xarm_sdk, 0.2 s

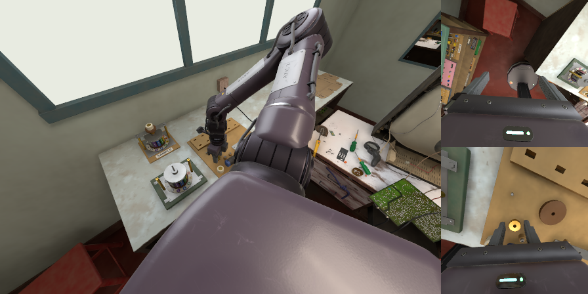R 289 -442 21, 0 0 -100, 5 -100 0, 40. L 494 179 336, 0 0 -100, 0 -100 0, 110. Base. Head -63 50. Camera 89 -71 612, 28 -57 -77, -89 -45 0
right.set_servo_cartesian([288.7, -442.1, 21.1, -179.7, 0.1, 2.7])
right.set_gripper_position(307)
left.set_servo_cartesian([494.3, 178.9, 335.6, -179.9, 0.1, 0.0])
left.set_gripper_position(850)
base.move(0.0, 0.0, 0.0)
head.move(-63.4, 50.4)

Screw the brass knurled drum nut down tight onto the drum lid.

right.set_servo_cartesian([288.8, -442.1, 21.6, -180.1, 0.0, 3.1])
right.set_gripper_position(137)
left.set_servo_cartesian([494.3, 179.0, 335.6, -180.0, 0.1, 0.0])
base.move(0.0, 0.1, 0.0)
head.move(-63.3, 50.4)
